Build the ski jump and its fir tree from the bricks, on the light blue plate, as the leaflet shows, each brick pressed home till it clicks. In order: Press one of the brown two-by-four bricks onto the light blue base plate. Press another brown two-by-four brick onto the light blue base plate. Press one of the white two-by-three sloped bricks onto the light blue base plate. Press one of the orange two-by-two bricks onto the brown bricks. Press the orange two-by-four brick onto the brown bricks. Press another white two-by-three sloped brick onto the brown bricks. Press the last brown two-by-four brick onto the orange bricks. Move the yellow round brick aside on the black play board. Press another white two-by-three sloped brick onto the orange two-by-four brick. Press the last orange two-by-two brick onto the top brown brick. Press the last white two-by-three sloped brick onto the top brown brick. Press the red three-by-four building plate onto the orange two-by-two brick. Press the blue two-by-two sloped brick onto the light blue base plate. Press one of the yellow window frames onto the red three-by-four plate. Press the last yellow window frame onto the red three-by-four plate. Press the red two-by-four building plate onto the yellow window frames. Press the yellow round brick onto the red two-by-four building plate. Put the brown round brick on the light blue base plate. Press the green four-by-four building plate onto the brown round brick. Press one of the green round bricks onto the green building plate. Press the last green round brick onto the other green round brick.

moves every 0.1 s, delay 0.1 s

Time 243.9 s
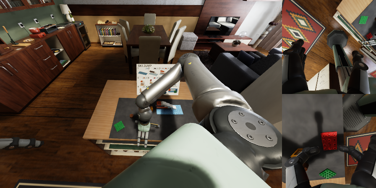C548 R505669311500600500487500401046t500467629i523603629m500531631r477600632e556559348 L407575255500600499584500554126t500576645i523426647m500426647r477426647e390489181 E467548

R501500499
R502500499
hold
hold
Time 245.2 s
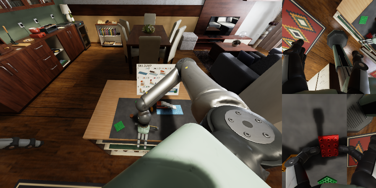C548 R505678310500600500487500401046t500467629i523603629m500530631r477599632e555565348 L407575255500600499584500554126t500576645i523426647m500426647r477426647e390489181 E467548

Rt500502500m500499500
Rt500503499i500499501m500496498r500503498
Rt500504498i500495504m500494497r500501500
Rt500504499i500494505r500499501
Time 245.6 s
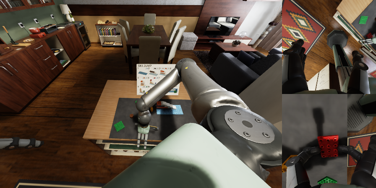C548 R505678311500600500487500401042t500470629i523601630m500529630r477600631e555565348 L407575255500600499584500554126t500576645i523426647m500426647r477426647e390489181 E467548

R501499499i500494505r500497503
R501498499i500495504
R500498499t500504499i500495504m500495499r500498502
R501496500
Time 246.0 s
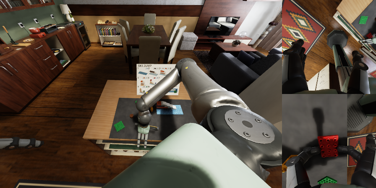C548 R505678310500600500487500401041t500470629i523595635m500528630r477597634e555564348 L407575255500600499584500554126t500576645i523426647m500426647r477426647e390489181 E467548

R502486501500501501500t500505499i500496503m500494499r500498501
R505474505500504501500i500496503m500493498r500498502
R512465516500513500500t500506498i500496503m500492497r500498501e525472499
R520461528500523499500i500496502m500490497r500499501
